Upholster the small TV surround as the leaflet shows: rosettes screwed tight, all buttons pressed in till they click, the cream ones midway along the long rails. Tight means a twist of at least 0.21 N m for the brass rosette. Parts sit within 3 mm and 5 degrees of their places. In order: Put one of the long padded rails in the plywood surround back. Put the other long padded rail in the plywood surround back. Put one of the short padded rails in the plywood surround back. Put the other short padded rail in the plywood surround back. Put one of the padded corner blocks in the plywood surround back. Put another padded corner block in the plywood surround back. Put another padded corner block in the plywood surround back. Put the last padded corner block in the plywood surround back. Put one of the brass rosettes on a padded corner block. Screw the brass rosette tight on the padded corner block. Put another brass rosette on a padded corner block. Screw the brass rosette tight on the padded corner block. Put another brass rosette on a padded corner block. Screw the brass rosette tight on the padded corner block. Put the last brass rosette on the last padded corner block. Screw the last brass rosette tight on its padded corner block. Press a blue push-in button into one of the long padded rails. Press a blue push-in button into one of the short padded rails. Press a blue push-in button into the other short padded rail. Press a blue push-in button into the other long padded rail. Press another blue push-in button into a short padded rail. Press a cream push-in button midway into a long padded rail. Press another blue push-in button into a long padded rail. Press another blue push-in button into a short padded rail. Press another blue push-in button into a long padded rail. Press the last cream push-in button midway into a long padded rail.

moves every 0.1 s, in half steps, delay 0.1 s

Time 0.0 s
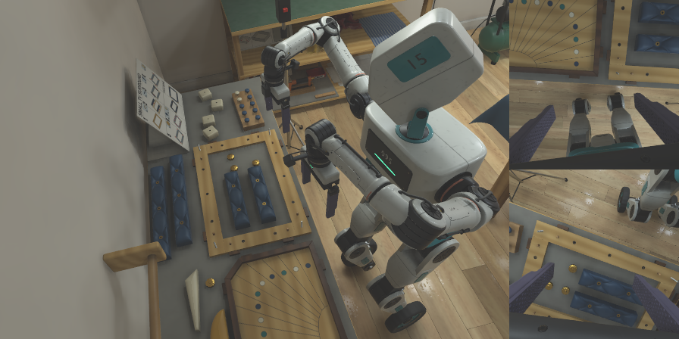C550 R496745512500600500541500409128e543693568 L523738417500600500459500591128e568682358

hold
B500500502
B500500507
B500500515
B500500522
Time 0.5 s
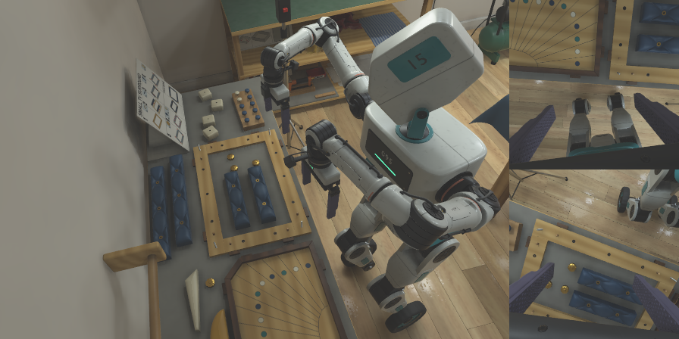C550 R495745510500600500543500410128e541693567 L524738415500600500457500590128e570682357

R499500498 B500500529
B500500536
B500500543
L502500498 B500500549
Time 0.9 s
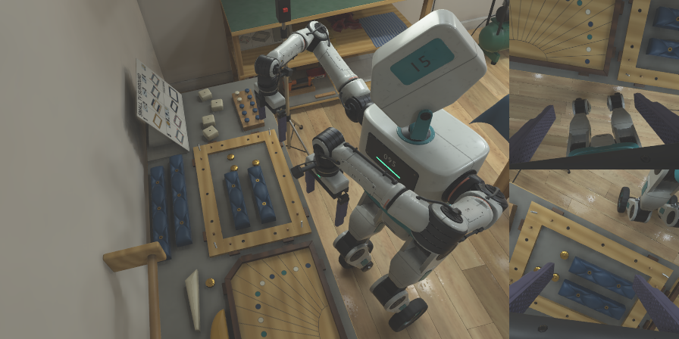C550 R489745497500600500552500415128e529693559 L529738406500600500447500585128e581682353

R500500498 B500500555
B500500560
B500500565
B500500569
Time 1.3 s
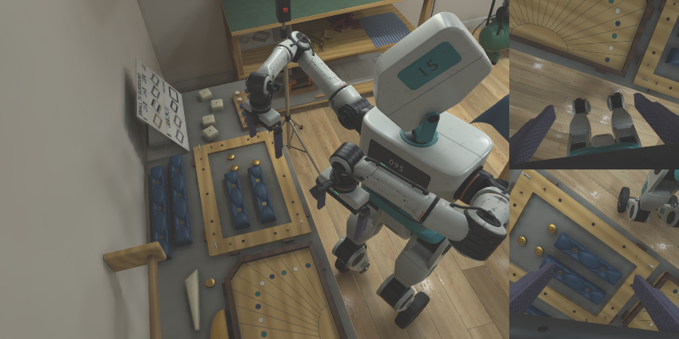C550 R483745474500600500567500426128e511692542 L539738392500600500433500574128e600682350

B500500573
B500500576
B500500578
B500500580
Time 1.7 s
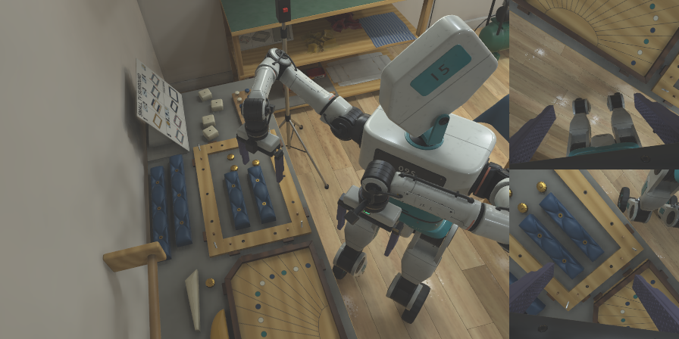C550 R482745445500600501582500443128e493692517 L555738378500600500417500556128e624682351

R500500498 B500500582
B500500582
B500500582
B500500582
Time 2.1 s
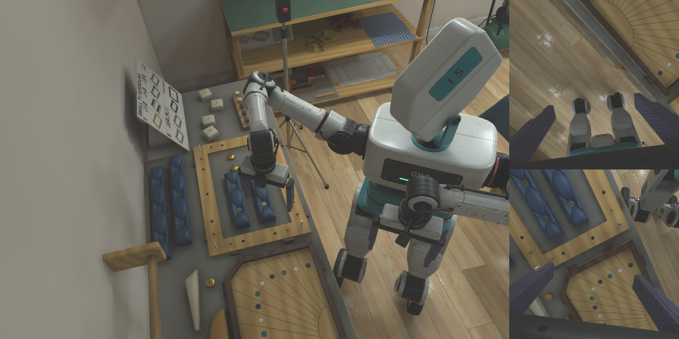C550 R488745413500600501594500466128e481692486 L576738367500600500406500534128e650682358

B500500580
B500500578
B500500575
B500500572
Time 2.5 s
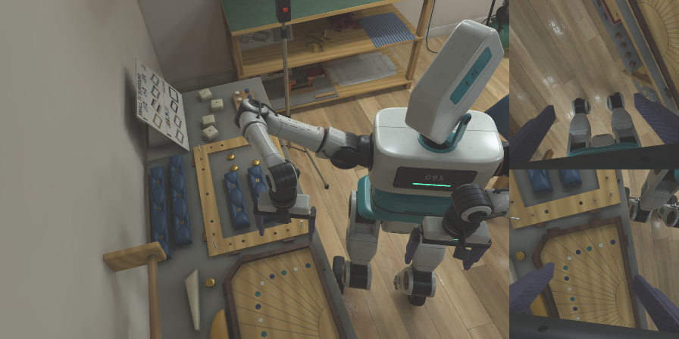C550 R502745385500600501599500490128e477692454 L598738361500600500401500510128e671682370

B500500568
R499500501 B500500564
B500500559
B500500553
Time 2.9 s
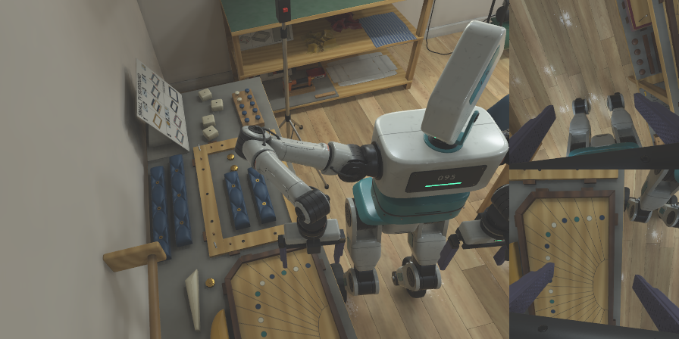C550 R517745365500600501600500509128e480692428 L616738361500600500400500490128e687682384

B500500547
B500500541
B500500534
R498500501 B500500527
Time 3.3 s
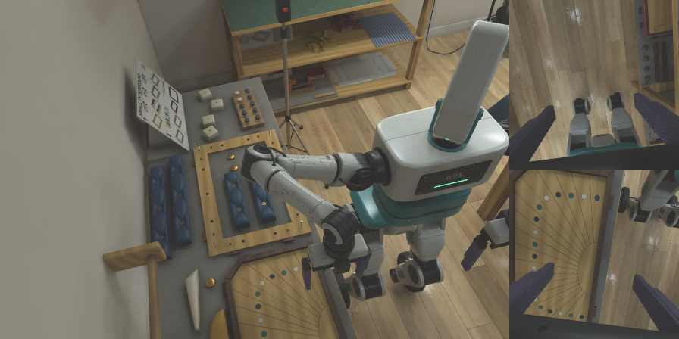C550 R529745354500600500597500522128e484692412 L628738363500600500403500477128e695682395

B500500521
L497500499 B500500514
R498500501
B495500501
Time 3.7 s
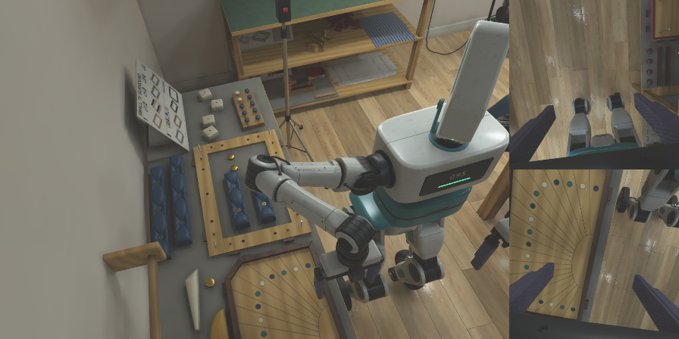C550 R534745351500600500596500527128e486693407 L632738363500600500404500473128e697682399

B483500500
B469500500
B457500500
B448500500
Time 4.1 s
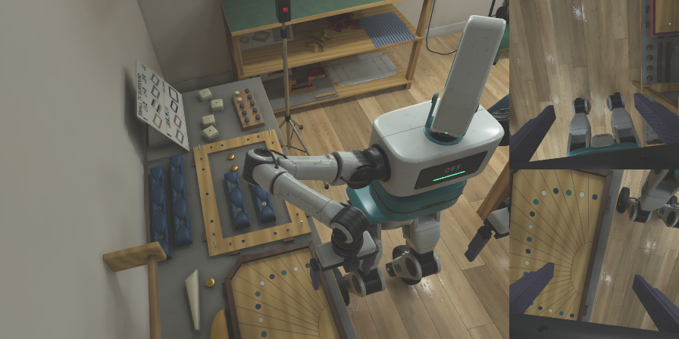C550 R531745360500600501596500527128e484693413 L629738372500600500404500473128e695682405

B442500500
B440500499
B441500499
B446500500
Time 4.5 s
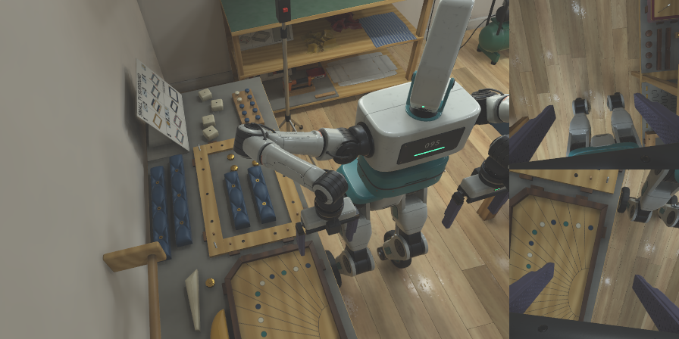C550 R523745388500600500596500526128e475693444 L621738400500600500404500473128e687682435

B454500500
B464500500
B477500500
B491500499
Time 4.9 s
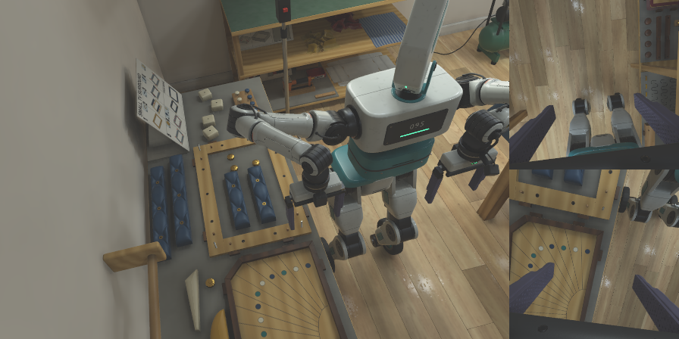C550 R518745405500600500596500526128e471693460 L617737417500600499404500473128e682682452

B499500492
B501500477
B501500460
R497498504 L495498503 B500500447
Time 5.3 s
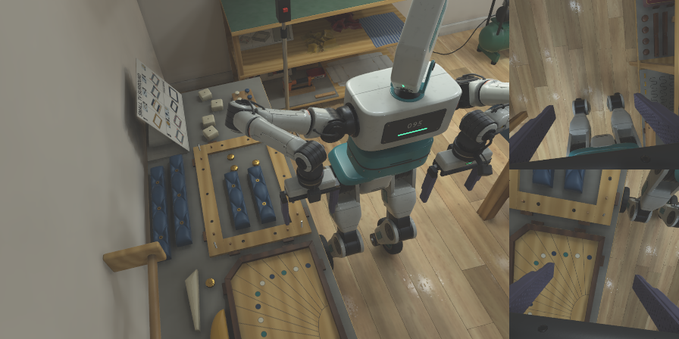C550 R512745409500600500598500520128e468693468 L611738415500600500402500480128e679682446

R498500501 B499500439
R498500501 B499500436
B499500439
B500500447
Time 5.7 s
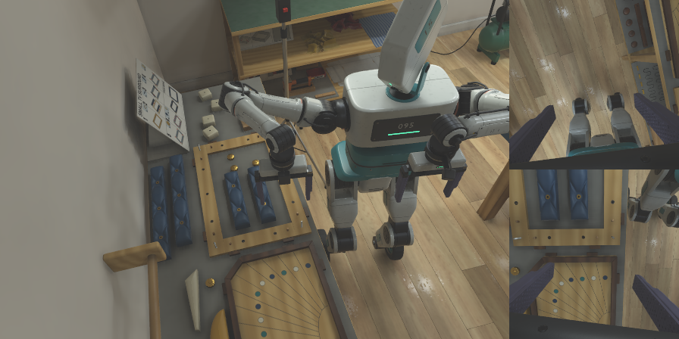C550 R495745427500600500600500501128e463693493 L593738414500600500400500499128e665682431

B500500460
R501500499 B500500477
L503500500
R504500498
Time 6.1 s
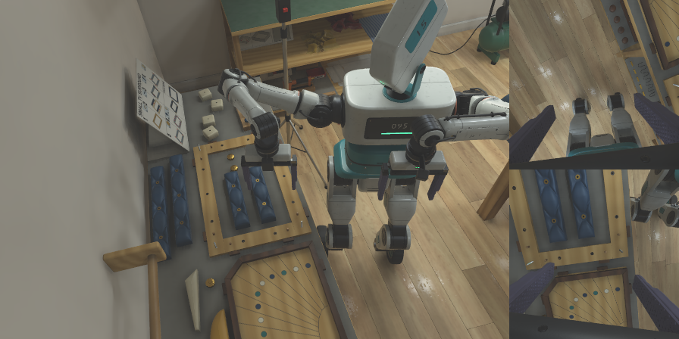C550 R488745435500600500600500493128e462693504 L585738414500600500400500507128e659682426

hold
R500500500
L500500500
hold
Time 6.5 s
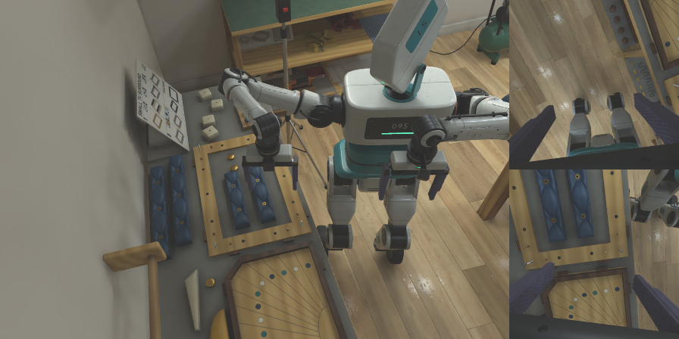C550 R489745435500600500600500493128e462693503 L586738414500600500400500506128e659682426

hold
hold
R494500500500504500500
R483502500500512500500e499504507
R470506502499520501500e499506516
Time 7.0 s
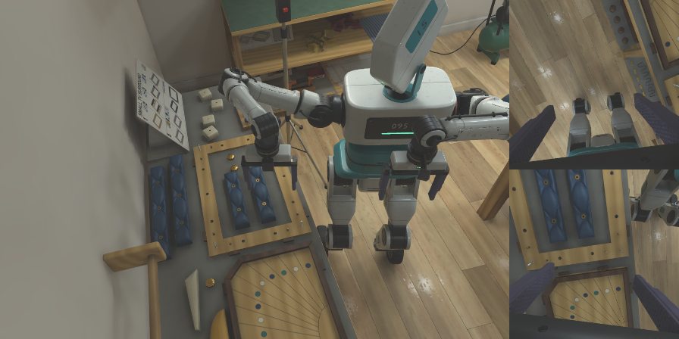C550 R488745435500600500600500491128e462693503 L586738414500600500400500507128e659682426

R459508505499528501500e498510520
R449512507499536501500e496512524
R442516508499542501500e496514527
R438520513499544501500e498518528
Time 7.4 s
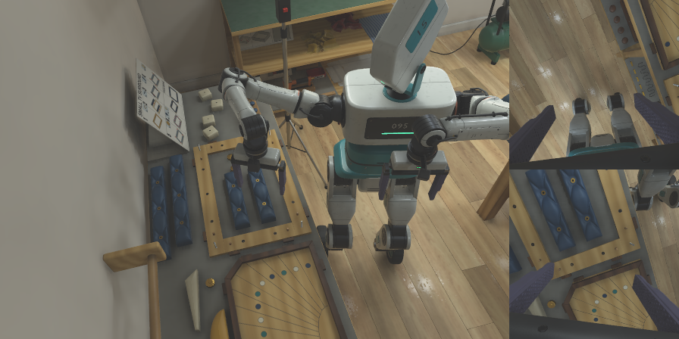C550 R478747436499600499595500467128e461695507 L586738414500600500400500507128e659682426

R438524515500544500500e498520528
R440526517500544500500e496524524
R444528518500542500500e496524521
R452528518501538501500e496524518
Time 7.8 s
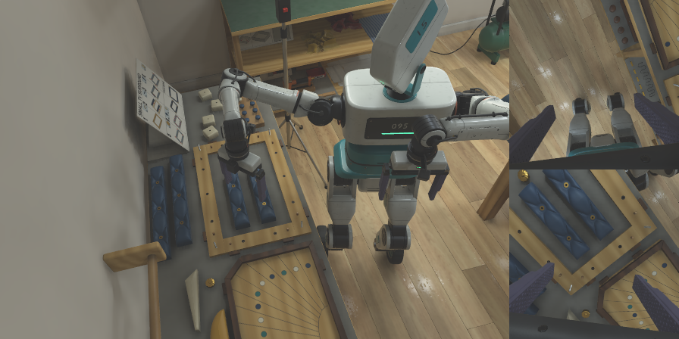C550 R465753440500600499578499438128e461700513 L586738414500600500400500507128e659682426

R462526516503532500500e496522513
R471522513503524500500e497516509
R479516510501516501500e499512507
R489510506500508500500
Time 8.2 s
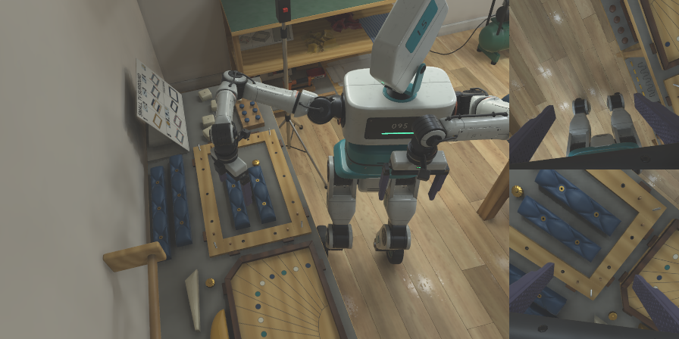C550 R457758443500600500562500422128e460705517 L586738414500600500400500507128e659682426

hold
hold
R496500501501504501460 L506502500
R472508506500522503460 L533510504500492500500
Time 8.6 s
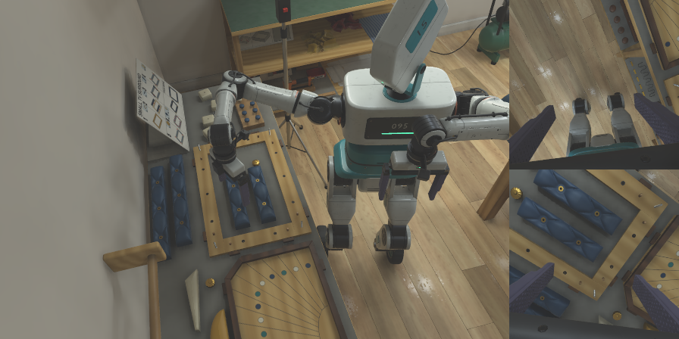C550 R456759444500600500560500420128e460705517 L586738414500600500400500507128e660682426

R444516512499540504460 L567518506500484500500
R423522520497556506500 L596528507500478500500
R410526522496566510460 L613536509500474500500e611520523
R404528522496570510468 L620542510501472499500e614524534
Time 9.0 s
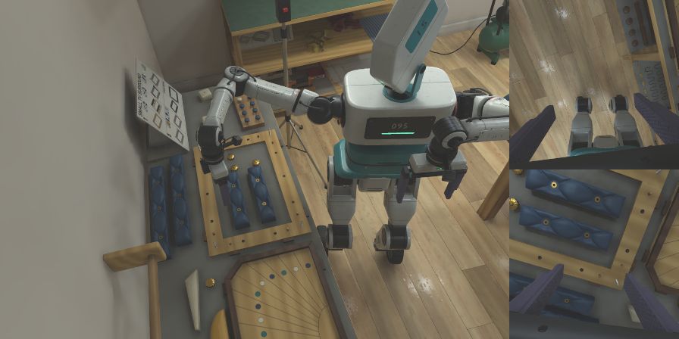C550 R440764447496600499523500403080e462702520 L606744415499600499400499491128e680685429

R403530523495572509500 L620544510501472499500e611532543
R403534523492570509500 L619546509501474499500e607540550
R403534523490570510500 L619548509501474499500
R403536523489570509500 L619552509501472499500
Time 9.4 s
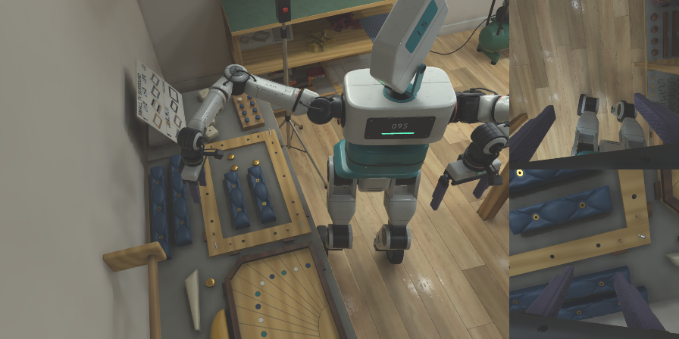C550 R421770452490600498476496403066e462702520 L629753417499600499404499473128e698691436

R403540523487570507500 L616554509501472499500
R403544520487570507500 L613554509501474499500
R403548520487570507500 L609554508500476497500
R403550520485568507500 L591546507500480497500
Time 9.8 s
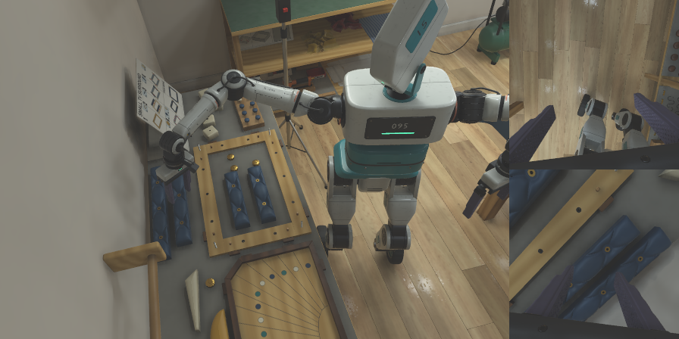C550 R397781458484599496426485435066e459707515 L657766420499600500413499452128e722709457

R406550520485566507500 L567534506500486497500
R423548517487554507500 L537518502501492496500
R442544511490540504500
R458544504493526504500
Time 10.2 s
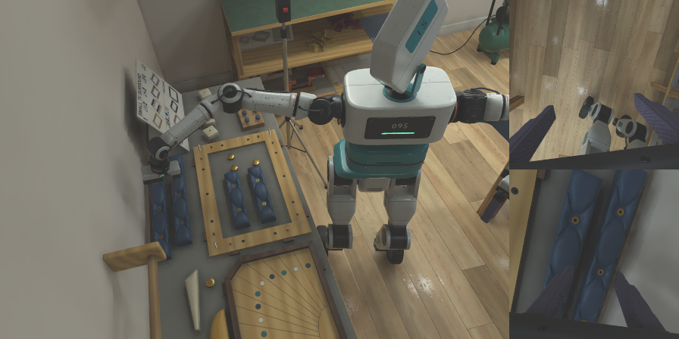C550 R380791462478597495407478472066e456715508 L666771420500600500416500446128e726714464

R470544499497514503500 L500500500500500500500
R484528499499506501500 L500500500
hold
hold
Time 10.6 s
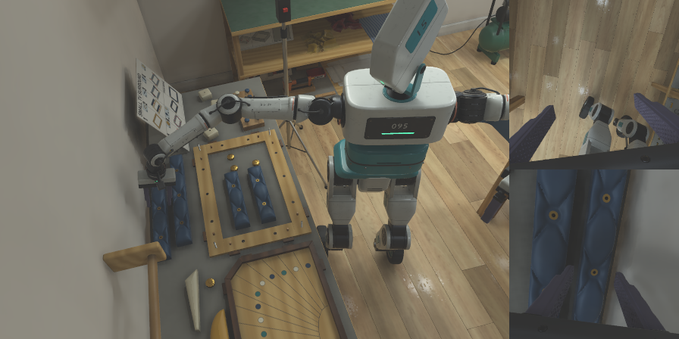C550 R376797462477597495405476479066e456719504 L666771420500600500416500446128e726714464

hold
hold
hold
R494520506
R492538511500502503500
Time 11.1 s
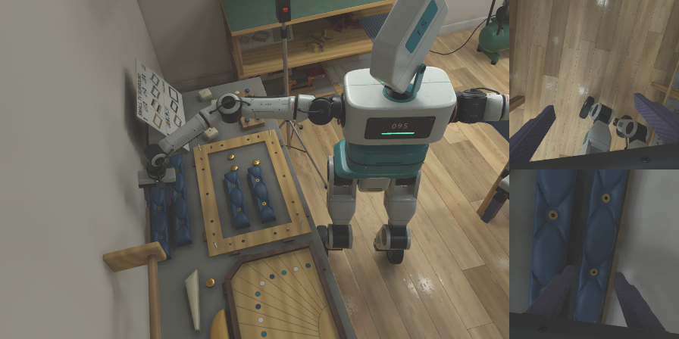C550 R376798463477597495405476478066e456720504 L666771420500600500416500446128e726714464

R490544507
R490540502500502500500
R493534499
R494524497
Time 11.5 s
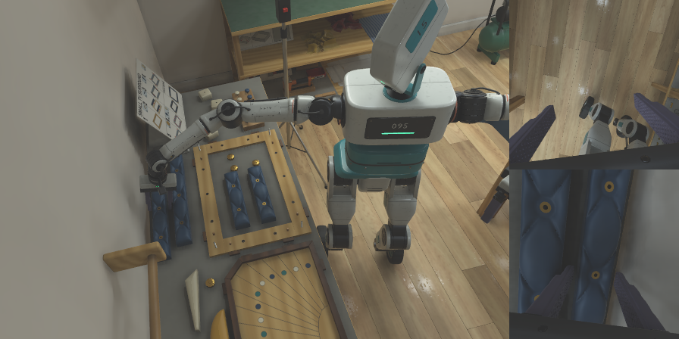C550 R374806464476597495405476480066e455723501 L666771420500600500416500446128e726714464

R497512500
hold
hold
R500500500500500500460
R500500500500500500460
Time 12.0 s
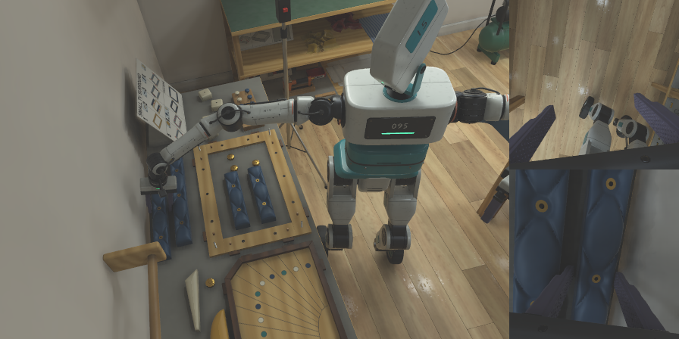C550 R374809463476597495405475480066e455726499 L666771420500600500416500446128e726714464

R500500500500500500460
R500500500500500500460
R500500500500500500490
R500500500500500500490
R500500500500500500490
hold
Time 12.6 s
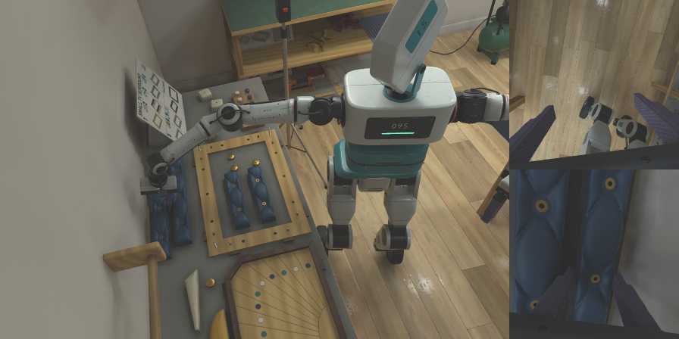C550 R374809463476597495405475480059e455726500 L666771420500600500416500446128e726714464

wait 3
R506474500
R514446503
R524426509
R537422513e512436556
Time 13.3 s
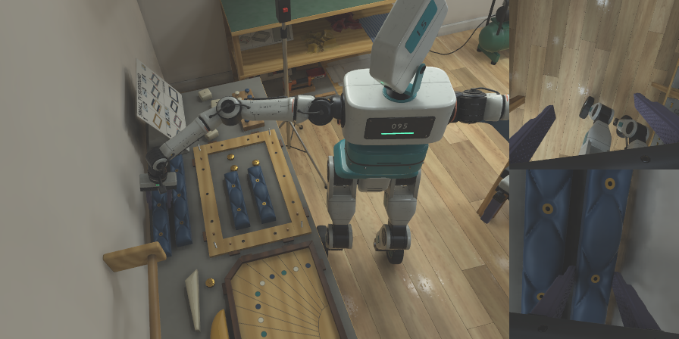C550 R377799464475597495405475480059e456717506 L666771420500600500416500446128e726714464

R558442523e523430572
R580468535
R593486542
R593496542
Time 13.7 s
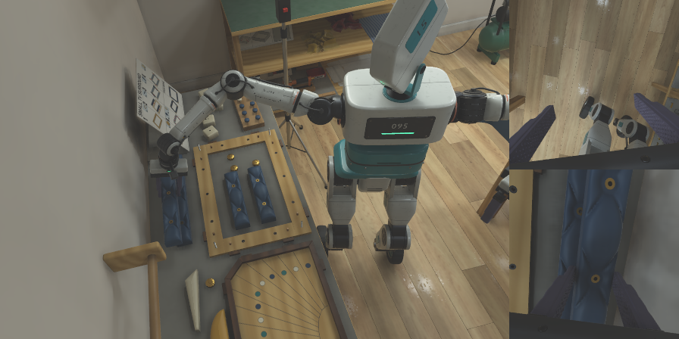C550 R392791471475597495405474480059e463701522 L666771420500600500416500446128e726714464

R576502534
R554502524
R529500514
hold
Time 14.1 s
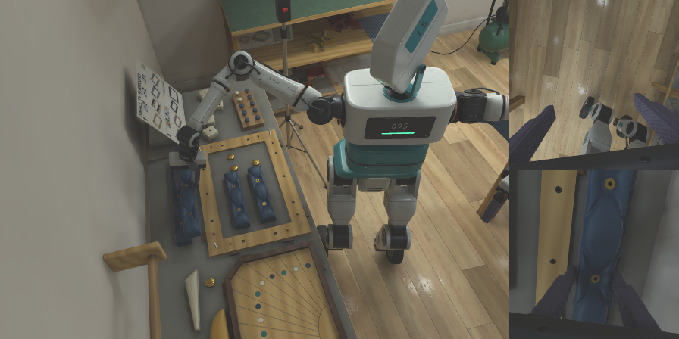C550 R404791476475597495405475480059e468694528 L666771420500600500416500446128e726714464

hold
hold
hold
hold
R523504505
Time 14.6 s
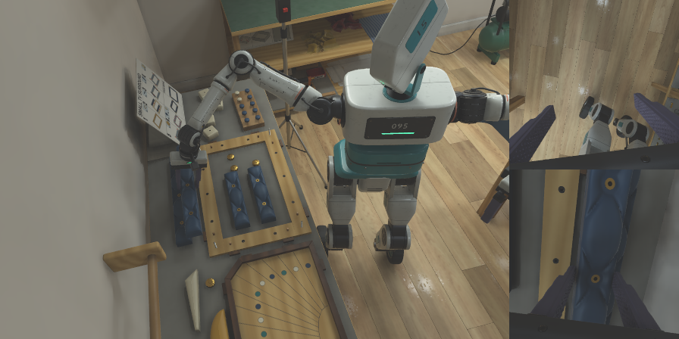C550 R405791477476597495405476480059e469694529 L666771420500600500416500446128e726714464

R545508510
R557508513
R558512514
R545522510
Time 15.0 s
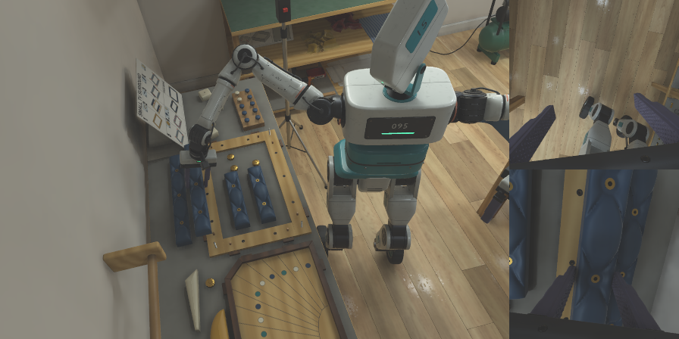C550 R416793479475597495405475480059e473688532 L666771420500600500416500446128e726714464

R527530507
R514534503
R506532500
R500518500
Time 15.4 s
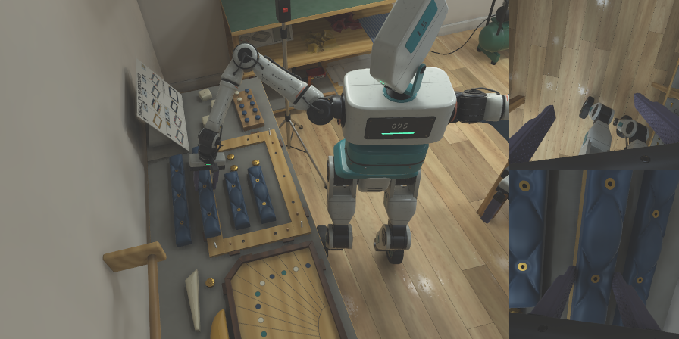C550 R420800480476597495405475480059e472689531 L666771420500600500416500446128e726714464

hold
hold
R501502501
R500508503
R500512500e496508501
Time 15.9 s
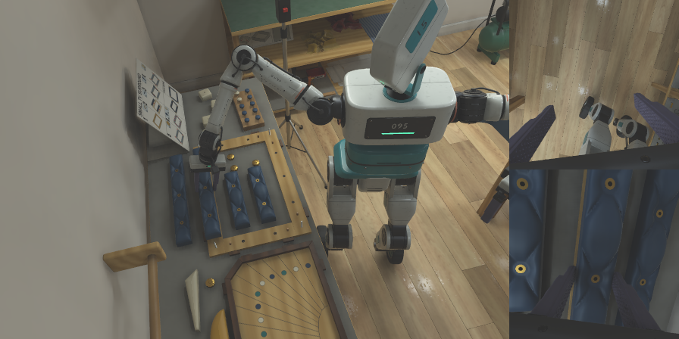C550 R420802480476597495405475480059e471689530 L666771420500600500416500446128e726714464

R500514500e494510500
R500516500
R500514500
R500508500
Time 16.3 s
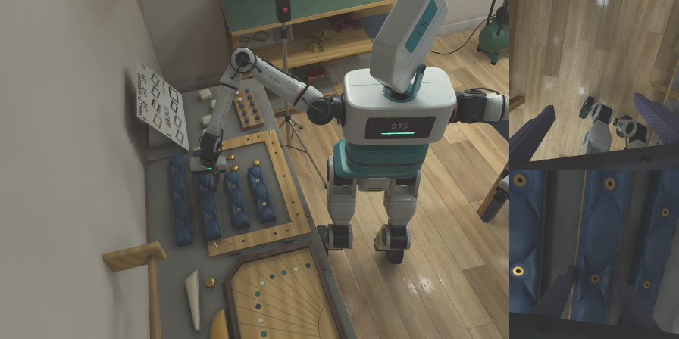C550 R420805480476597495405475480059e470691529 L666771420500600500416500446128e726714464

hold
hold
R501502501500500500515
hold
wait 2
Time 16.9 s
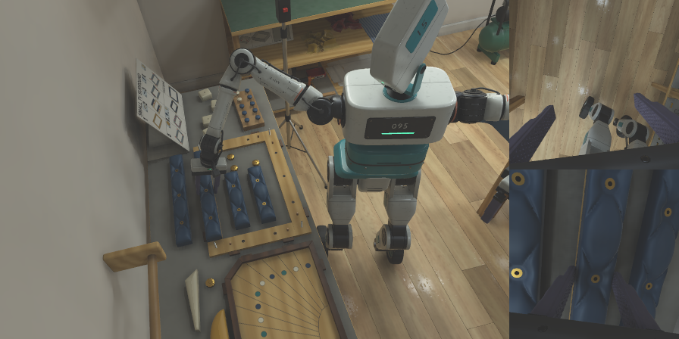C550 R420806480476597495405475480065e470691529 L666771420500600500416500446128e726714464

R500500500
hold
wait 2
R507472501
R509442503
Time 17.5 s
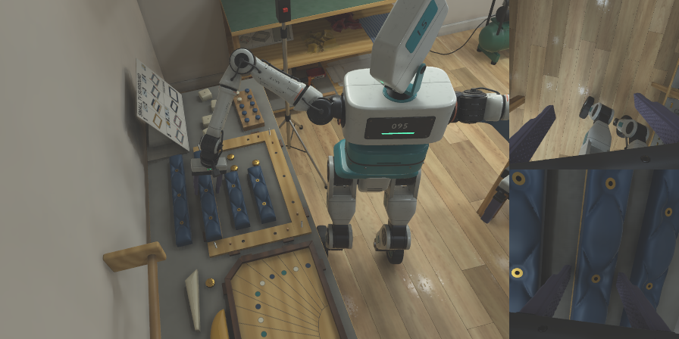C550 R420805480476597495405476480074e471690530 L666771420500600500416500446128e726714464

R489432503501500496500
R463438501503500489500
R433464494504500482500
R414490492505500480500
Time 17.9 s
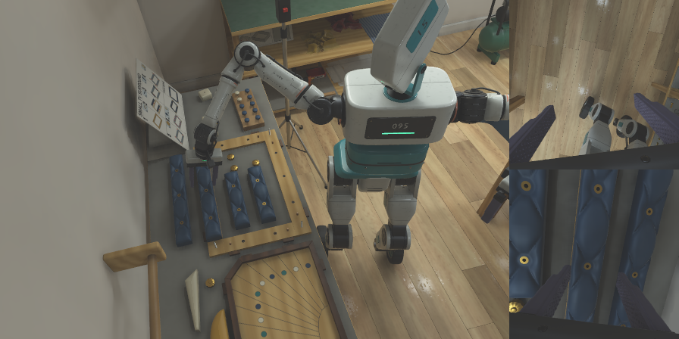C550 R417792481479598496404479480074e473689533 L666771420500600500416500446128e726714464

R414504492504500482500
R423510493504500484500
R431514494504500487500
R450530497503500491500
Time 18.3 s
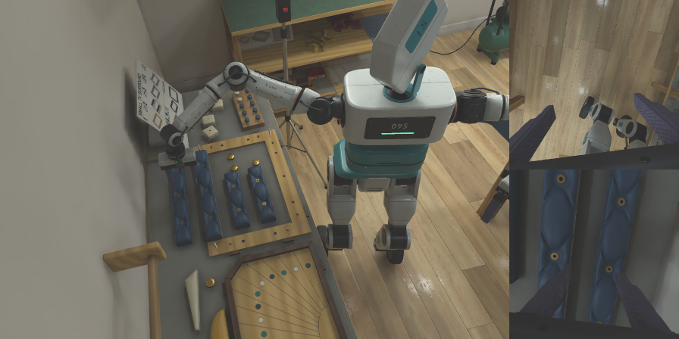C550 R399792479495600499402494479074e462702521 L666771420500600500416500446128e726714464

R472546501501500496500
R484534502
R493512502
hold
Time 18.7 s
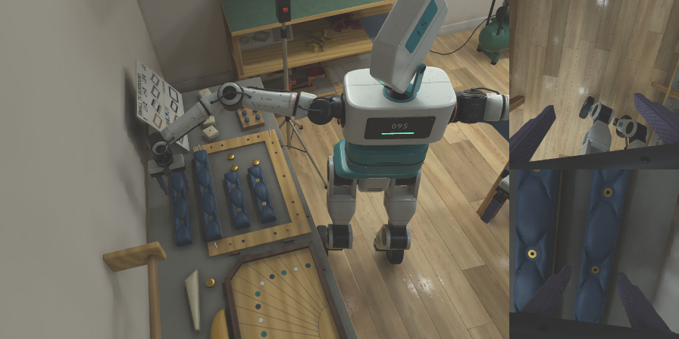C550 R392799478500600499402500479074e457713511 L666771420500600500416500446128e726714464

R499500501501500501500
hold
R501502499
R501514499
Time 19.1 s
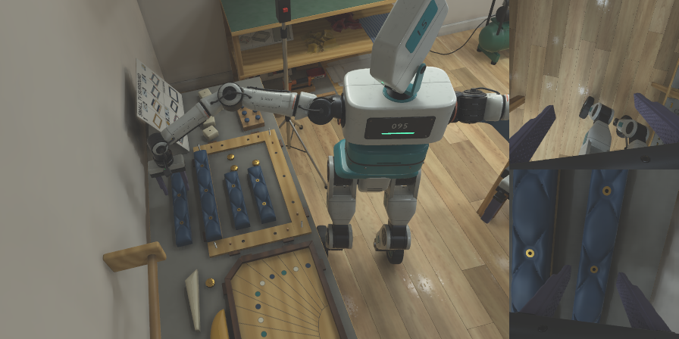C550 R392799479499600500402499479074e457713511 L666771420500600500416500446128e726714464

R500528500
R499536499501500499500
R499536499
R500532500
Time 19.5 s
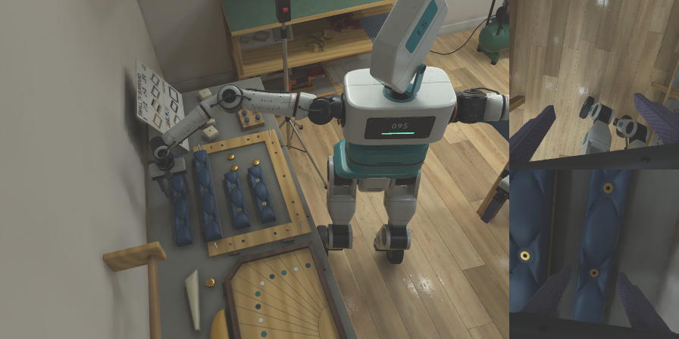C550 R392805478500600500402500479074e456716509 L666771420500600500416500446128e726714464

R499522501
R500512500
R500504500
hold
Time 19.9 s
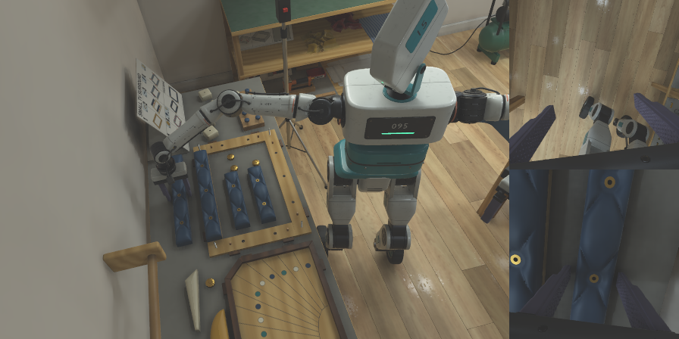C550 R392809478500600500402500479074e456717508 L666771420500600500416500446128e726714464

R500500500500500500460
R500500500500502500460
R500500500500500500460
hold
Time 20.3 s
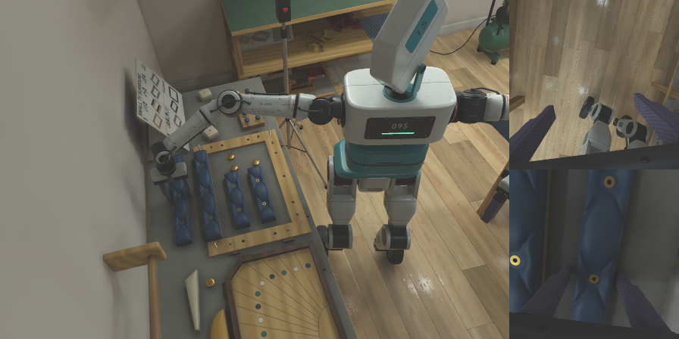C550 R392809479500600500402500479073e456717508 L666771420500600500416500446128e726714464

R500500500500500500460
R500500500500500500490
R500500500500500500490
R500500500500500500490
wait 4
R500468500
R501436499
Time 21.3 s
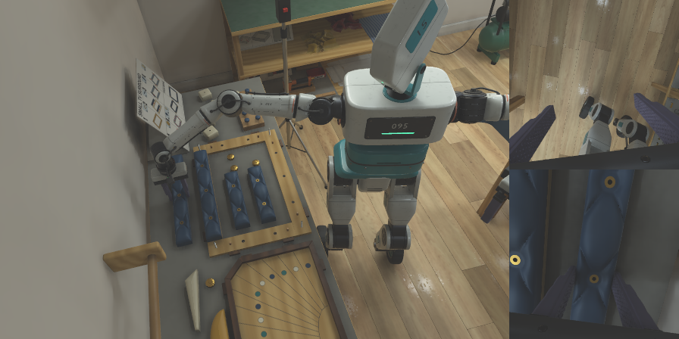C550 R392809479500600501402500479057e456716509 L666771420500600500416500446128e726714464

R517416494
R539416485e516454544
R570440470
R598470458
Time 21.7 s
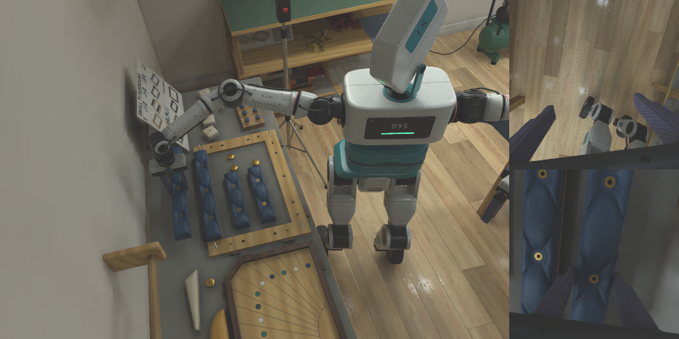C550 R397792476499600501402499479057e460706517 L666771420500600500416500446128e726714464

R611488454499500499500
R614496454
R614504454
R607508455
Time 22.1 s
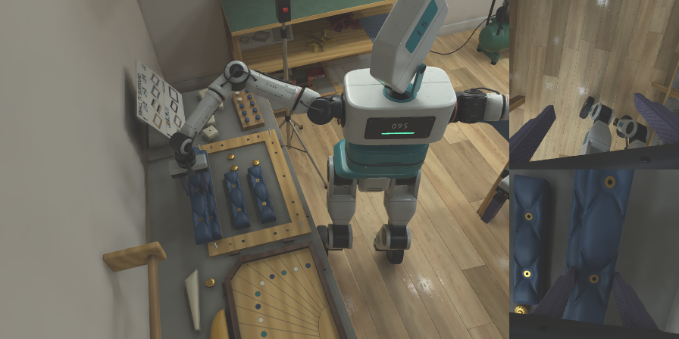C550 R422790466499600500402499479057e465697523 L666771420500600500416500446128e726714464

R587510461
R563508472e499502499
R534504485
hold
